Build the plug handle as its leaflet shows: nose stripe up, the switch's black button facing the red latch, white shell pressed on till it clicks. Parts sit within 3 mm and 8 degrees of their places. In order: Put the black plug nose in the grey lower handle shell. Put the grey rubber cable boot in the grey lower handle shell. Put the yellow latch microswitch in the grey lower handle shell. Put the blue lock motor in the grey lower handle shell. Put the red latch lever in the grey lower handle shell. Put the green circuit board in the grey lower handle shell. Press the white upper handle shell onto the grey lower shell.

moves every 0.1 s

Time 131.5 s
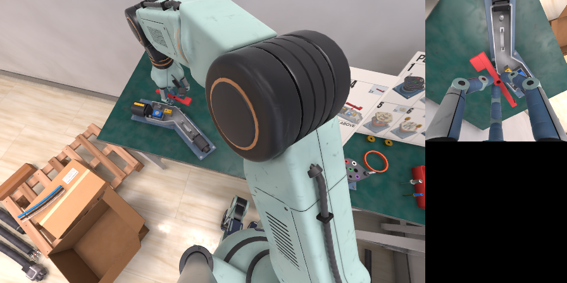C569 R467627342501600498401501489013t500487645i516508647m489506645e515539275

R446514517500489500500
R458524513500489500500
R473532509501490501500t500501500
R488528506501493501500
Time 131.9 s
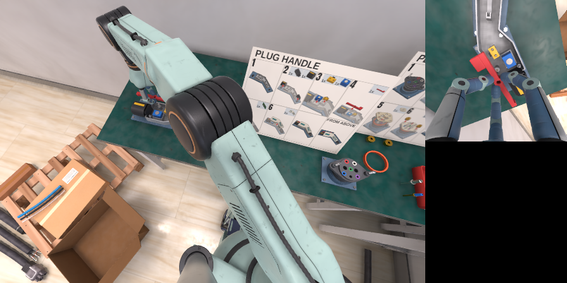C569 R448636347502600498404501473013t500487645i516508647m489506645e501560281

R496520503500496501500
R500511502500498501500
Ri488495494
R501500500501500500500
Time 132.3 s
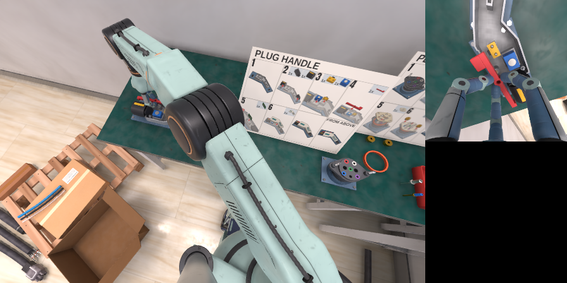C569 R447642348501600498405500469013t500487645i516508647m489506645e500564282

R500499500
hold
hold
hold
R501501500499500500500
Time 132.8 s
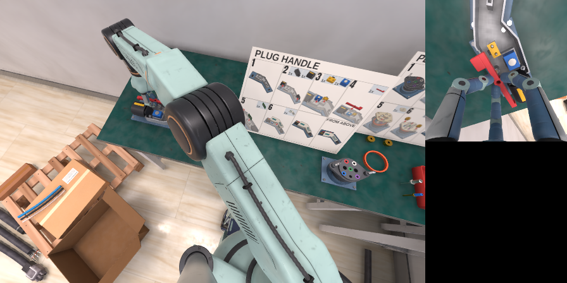C569 R447642348501600499405501469013t500487645i516508647m489506645e500564282

R502502501498501501500
R503503502497501501500
R502503501m506501498
R500504501499501500500
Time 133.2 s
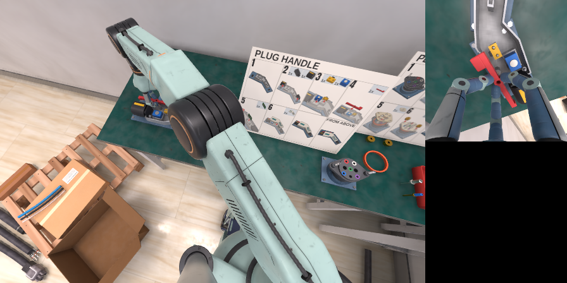C569 R448643348500600496405499470013t500487645i516508647m489506645e500566283

R500505500
R500504500
hold
hold
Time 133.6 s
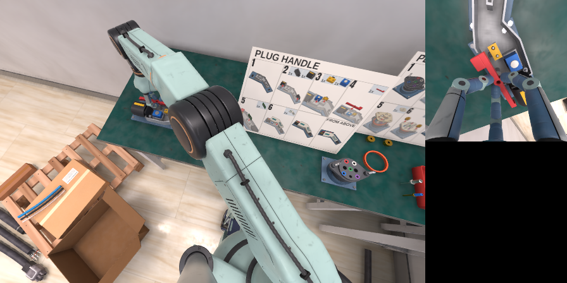C569 R448644349500600495405499470013t500487645i516508647m489506645e500567283

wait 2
R500501500499499501500
R501503500
R501505500
R500504500
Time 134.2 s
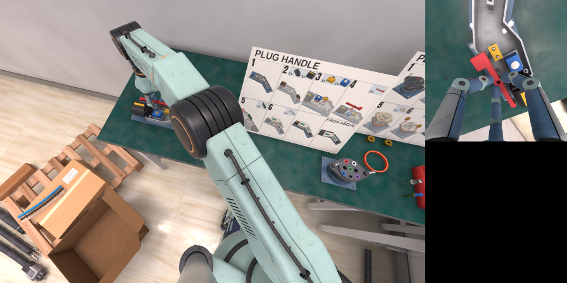C569 R448645348500600495405498470013t500487645i516508647m489506645e500568284

R500504500
R501504500
hold
hold
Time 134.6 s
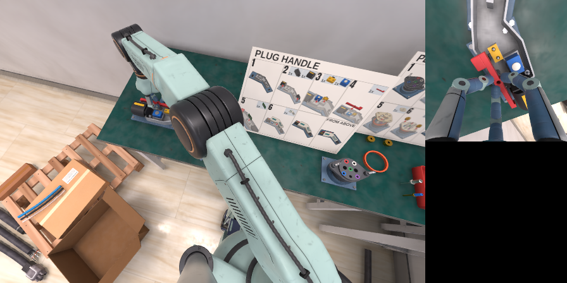C569 R448647348499600495405498470013t500487645i516508647m488506645e500568284

hold
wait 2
R500502500500499500500
R500505500
hold
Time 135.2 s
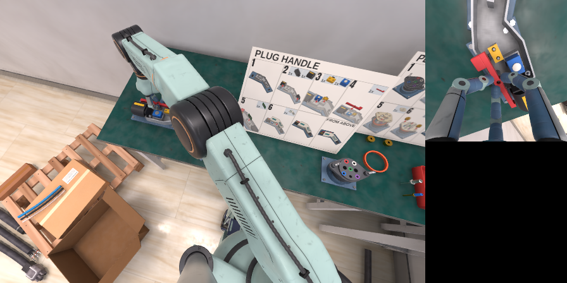C569 R448648348499600495405498469013t500487645i516508647m488506645e500568284

Rt501500500i491496496m505501498
Ri497499499m502500500
Rt500499500i501501500m499501500
Rt500497500i503501500m497502500
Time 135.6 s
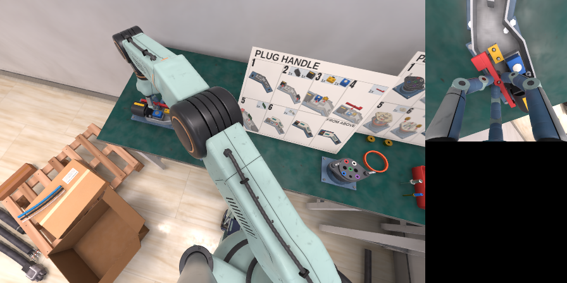C569 R448648348499600495405498469014t500487645i516509647m488506645e500569284

Rt500496500i503501500m497502500
hold
Rt500497501i500501500m497502501
Rt500497501m497502501
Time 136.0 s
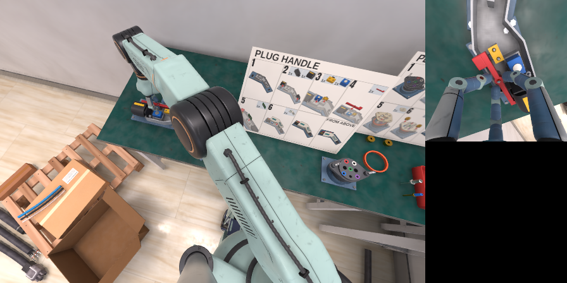C569 R448648348499600495405498469022t500482645i519510647m485508646e500568284

Rt500497501m497502501
hold
Rm499501500
Rt500499500
hold
R500499501
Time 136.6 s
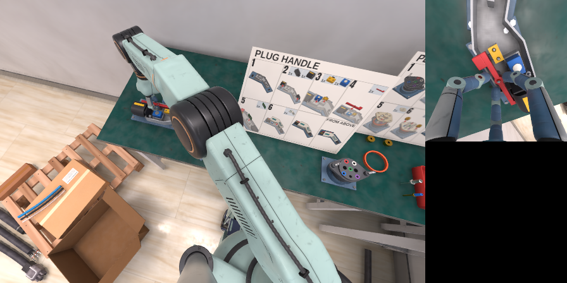C569 R448648348499600495405498469026t500479646i519511647m482510646e500569284

R500491501
R500482499
R503470496501500500500
R507464492502500500500
